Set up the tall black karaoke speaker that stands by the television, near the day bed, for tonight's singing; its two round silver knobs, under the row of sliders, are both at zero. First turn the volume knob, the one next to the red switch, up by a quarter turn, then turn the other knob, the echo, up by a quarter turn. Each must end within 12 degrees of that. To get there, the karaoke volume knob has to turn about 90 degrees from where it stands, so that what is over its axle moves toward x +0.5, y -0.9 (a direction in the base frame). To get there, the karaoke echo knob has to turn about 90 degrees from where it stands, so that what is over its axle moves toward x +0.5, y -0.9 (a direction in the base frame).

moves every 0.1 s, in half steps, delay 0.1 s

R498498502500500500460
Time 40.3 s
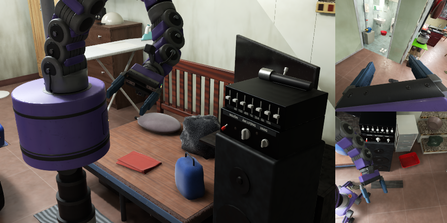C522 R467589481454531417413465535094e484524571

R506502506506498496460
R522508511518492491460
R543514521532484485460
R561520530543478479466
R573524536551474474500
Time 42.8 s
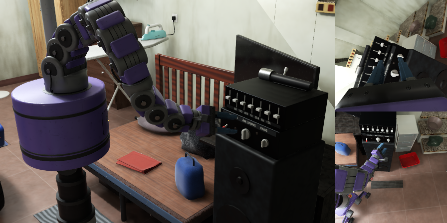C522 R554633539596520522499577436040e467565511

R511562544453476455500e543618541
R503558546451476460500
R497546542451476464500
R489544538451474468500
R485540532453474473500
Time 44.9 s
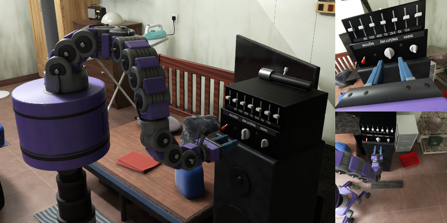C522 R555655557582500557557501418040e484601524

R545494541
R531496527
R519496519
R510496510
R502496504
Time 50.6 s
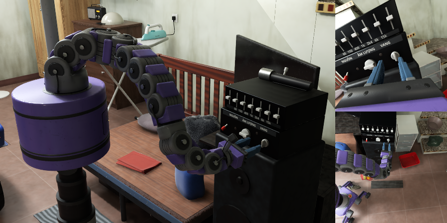C522 R573655545581500559558514420040e493606524

R528496511488502490500
R520496511
R512498512
hold
hold
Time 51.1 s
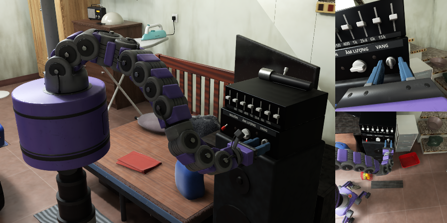C522 R580655547581499558558499419040e497609528

hold
R498498502500500500460
R498500504
hold
hold
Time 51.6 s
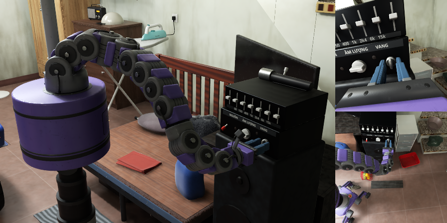C522 R581655548581500558558499419020e497610528

hold
R498498502502500502500
R498496502514500510500
R498496502529498521500
R498498502547498535500
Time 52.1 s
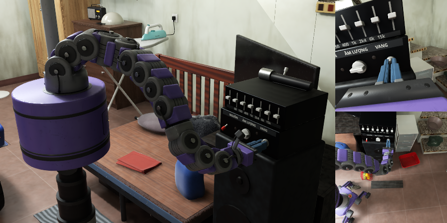C522 R581655548582499558558505418008e497609528

R498498502561498544500
R498498502572498552500
R498498502576498556500
R498498502578496556500
R498498502576496554500
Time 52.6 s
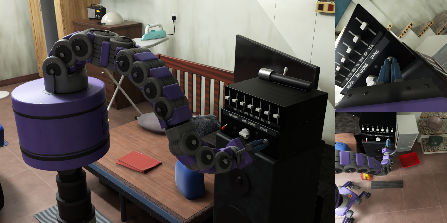C522 R580655548582499557538575446008e497608523

R498498502568496550500
R498498502559496544500
R500498502545498533500
R500500502531498521500
R500500502516498511500
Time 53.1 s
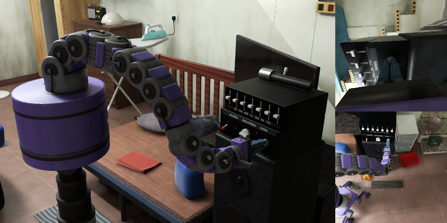C522 R580655548582500557506600492008e497607521

R500500500506498504500
hold
hold
R500500500500498500532
hold
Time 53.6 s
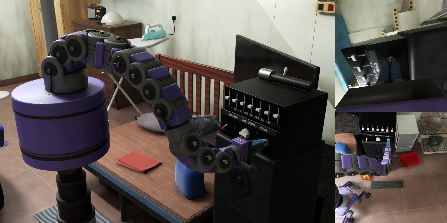C522 R580655548582499558501600500008e497607520

R498498502
hold
hold
hold
R496496500
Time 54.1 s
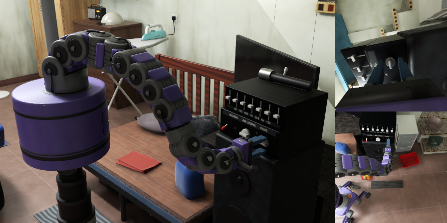C522 R580655548581500558501600500040e497607520

R486496492
R471496483
R451496468
R435496456
R424498448
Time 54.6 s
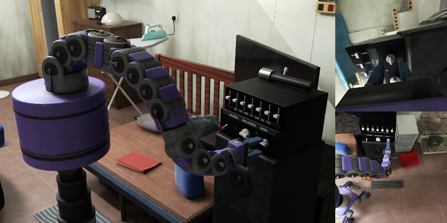C522 R573655542581499558501600500040e491605513

R422498446
R435496454
R451496468
R473496483
hold
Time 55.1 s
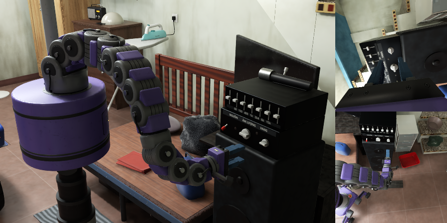C522 R557655531581499558500600500040e481604504

hold
hold
hold
hold
hold
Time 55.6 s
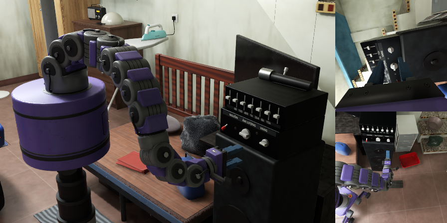C522 R556655530581500558501600500040e480604503

hold
hold
hold
hold
hold
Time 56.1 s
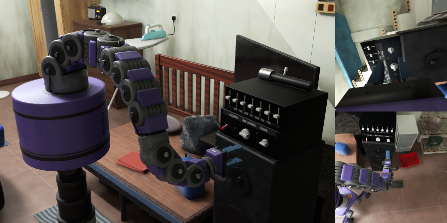C522 R556655530581500558501600500040e480604503

done
